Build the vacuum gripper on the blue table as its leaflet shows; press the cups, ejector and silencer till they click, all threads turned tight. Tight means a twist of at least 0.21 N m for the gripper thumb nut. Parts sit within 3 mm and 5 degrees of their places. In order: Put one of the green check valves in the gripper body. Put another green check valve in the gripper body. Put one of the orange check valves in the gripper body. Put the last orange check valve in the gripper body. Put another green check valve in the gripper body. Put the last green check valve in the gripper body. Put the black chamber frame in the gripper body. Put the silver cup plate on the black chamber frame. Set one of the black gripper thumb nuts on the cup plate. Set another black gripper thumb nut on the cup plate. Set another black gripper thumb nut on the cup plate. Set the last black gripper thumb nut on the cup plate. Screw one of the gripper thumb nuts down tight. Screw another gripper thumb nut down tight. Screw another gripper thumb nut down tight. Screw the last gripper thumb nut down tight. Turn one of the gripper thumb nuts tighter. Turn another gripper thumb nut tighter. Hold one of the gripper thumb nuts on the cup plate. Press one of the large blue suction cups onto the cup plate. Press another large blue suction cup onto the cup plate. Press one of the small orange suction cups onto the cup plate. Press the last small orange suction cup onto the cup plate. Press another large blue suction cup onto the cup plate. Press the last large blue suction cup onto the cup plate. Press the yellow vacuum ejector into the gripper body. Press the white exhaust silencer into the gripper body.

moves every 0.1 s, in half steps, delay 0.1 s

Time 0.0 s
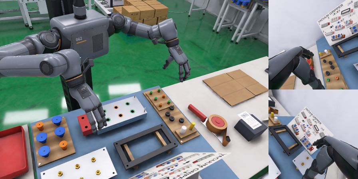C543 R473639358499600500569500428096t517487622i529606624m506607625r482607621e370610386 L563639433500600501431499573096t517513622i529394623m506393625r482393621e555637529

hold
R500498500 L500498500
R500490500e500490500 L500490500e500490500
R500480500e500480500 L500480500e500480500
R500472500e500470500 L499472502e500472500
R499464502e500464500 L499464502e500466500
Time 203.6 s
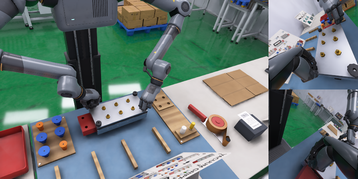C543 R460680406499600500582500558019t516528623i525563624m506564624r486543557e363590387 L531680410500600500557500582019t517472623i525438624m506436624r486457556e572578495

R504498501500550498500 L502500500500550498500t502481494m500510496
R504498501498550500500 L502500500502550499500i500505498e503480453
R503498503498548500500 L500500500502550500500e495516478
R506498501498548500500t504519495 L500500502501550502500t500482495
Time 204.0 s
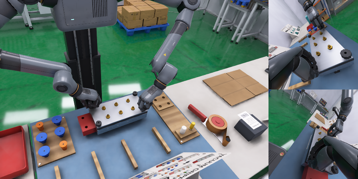C543 R460680406500600501597500524019t516528623i525563624m506564624r486543557e355598401 L531679410501600500583499556019t518472623i525436624m506436625r486457556e573573484

R504498501498534500500 L500500502501536502500
R502498500498514500500 L498500500502516500500t500483495m500510496
R504498501 L498500500t500488497i500503499m500508497
R504498501500500500500
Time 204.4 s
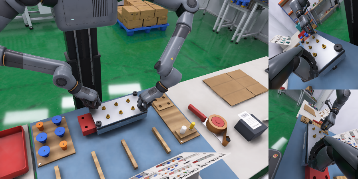C543 R460680406500600500600500504019t517527623i525562624m506564624r486543557e353602409 L531679410500600500593500538019t518472623i525436624m506436625r486457556e573575482

R502498500 L498500500t500486496i500504499
Lt500486496
Lt500484496m500508497
Lt500482495i500505499m500509497
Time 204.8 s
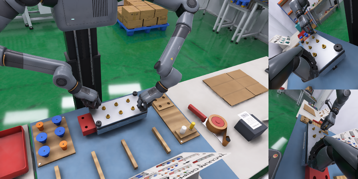C543 R460680406500600501600500504019t517527623i525562624m506564624r486543557e353602409 L531679410500600500593500538019t518472623i525436624m506436625r486457556e573575482

Lt500481494i500506498m500510496
hold
R502498500500502500500 L498500500500502500500
R504498501500530500500 L500500500500532500500i500505499
R504498499500572498500 L502498499500574500500
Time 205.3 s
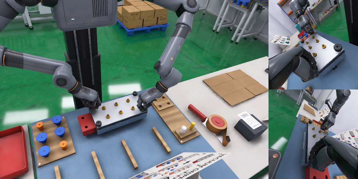C543 R461680406499600501600501501019t517527624i525562624m506563624r486543557e353604413 L531679410500600500594499535019t517471623i525437623m506436625r486457556e572576481

R503498497499602498500 L504498499500602500500
R503498497498614500500 L502498499500614500500
R503498495500618502500e589556708 L503500497500618498500e467518410
R501498494500620502500e614536674 L501500496502618499500
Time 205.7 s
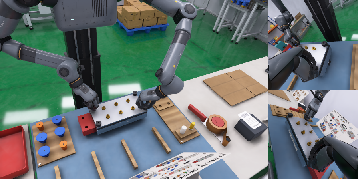C543 R461680406501600501574500433019t517527624i525562624m506563624r486543557e362619455 L532679410500600499592500461019t517471623i525436624m506436625r486457556e567582465

R501498494498620501500e618524622 L501500496502618499500
R503498497500618502500e600528540 L499500496500618498500
R503498497500618502500e583538470 L499500498500618498500
R503498495500618502500e591538460 L497500497501618496500
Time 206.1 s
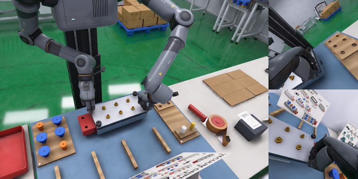C543 R461680405501600501496501400019t517527624i525562624m506564624r486543557e383625467 L532679409499600499530499405019t517471623i525436624m506436625r486457556e560582451

R503496497498592501500t502510498i500496499m500496499 L497500497501592496500t500491498i500503499m500506498
R502496499500546502500t501500500i500501500m500500501e549508499 L498500500500546498500t499500500i500501500m500501500
Rt501499500i500502500m500501500 Lt500501500i500499500m500499500
Rt501498500i500502500m500501499 L498500500500502500500t500501500i500499500m500498500
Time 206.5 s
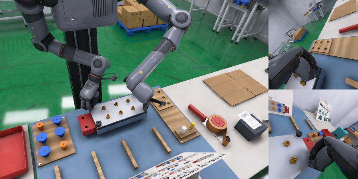C543 R461680405501600500446500416021t517526624i525563624m506565625r486543557e394628465 L532679409500600500478500403021t518473624i525436624m506435625r486457556e558581448

Rt500498500i500503500m500502499 Lt500501500i500497500m500497500
Rt500497499i500503500m500502499 Lt500502500i500497500m500497500
Rt500495500i501507500m500506500r500499504 Lt499506500i501493500m500493500r500501504
Rt500496500i501507501r500498506 Lt499505500i501493500m500495500r500502506
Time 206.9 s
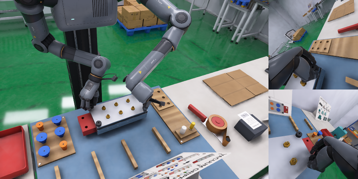C543 R461679405500600500446500416026t517523623i525566624m506567624r486543557e394628465 L532679409500600500477500403026t518475624i525432624m506432625r486457556e558581448

Rt500498500r500497507 Li500496500r500503507
Rm500502500r500499505 Lr500501506
Ri500501500r500500504 Lr500500504
Lr500499503
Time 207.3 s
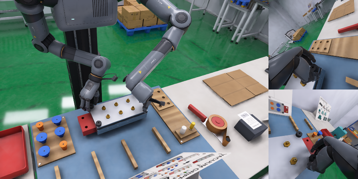C543 R461679405500600500446500416034t517521623i526572625m506572624r487540564e394628465 L532679409500600500477500403035t517479624i526427624m506427625r487460564e558581448

Rr500500502 Lr500500502
hold
hold
R500502502500452500500 L501500502500452500500
R497504505498404500500 L501500502500402500500e516508528
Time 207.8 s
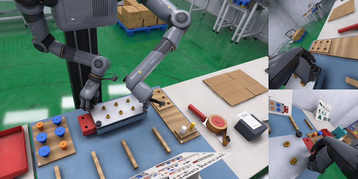C543 R462679405500600500449500414035t517521623i526573625m506572624r487540566e390628463 L531679409500600500481500402035t517479624i526427624m506427625r487460567e558581449

R495502505498384500500 L501498502500384500500
R497498503500382500500e371464409 L498498501500384502500
R500498502500382500500 L500500502500382502500
R500498502500382498500e401438368 L501500502500382502500e537492572
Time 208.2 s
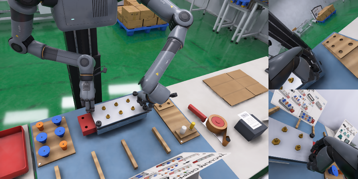C543 R461680406499600500531500405035t517521623i526573625m506572624r487540566e363621445 L532679410501600500561499421035t517479624i526427624m506427625r487460567e564583460

R500498502500380498500 L500500502500382502500
R500498502500382498500 L498500500500384502500
R498498501502388499500 L498500501500388502500e526478582
R496498499502394500500 L498498501498394501500
